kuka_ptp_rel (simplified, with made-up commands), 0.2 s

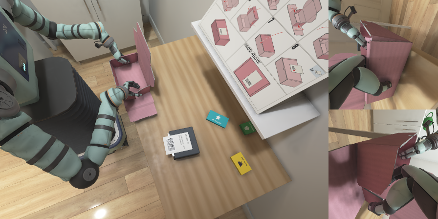R joints 28 48 -51 120 31 -49 -22, 448 -108 784, 74 -8 -66, 0 99 -12, 38, tips 13 8 104, 17 60 105, 6 57 105. L joints 14 27 -24 115 60 -67 -50, 446 108 775, 60 -1 -80, 1 100 0, 4, tips 13 -33 103, 17 -50 105, 3 -50 105. Torso joints 229. Base. Camera 418 -537 1506, 15 36 -92, 93 -36 1

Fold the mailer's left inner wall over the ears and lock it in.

R: PTP_REL {A1 1.81, A2 1.77, A3 1.24, A4 3.78, A5 3.58, A6 -3.43, A7 2.19}
R: GRIP(36.2)
R: SET_thumb({thumb_x 0.4, thumb_y 8.6, thumb_z 1.2})
R: SET_index({index_x 1.2, index_y -3.0, index_z -0.3})
R: SET_middle({middle_x -1.4, middle_y -2.1, middle_z 0.9})
L: GRIP(0.5)
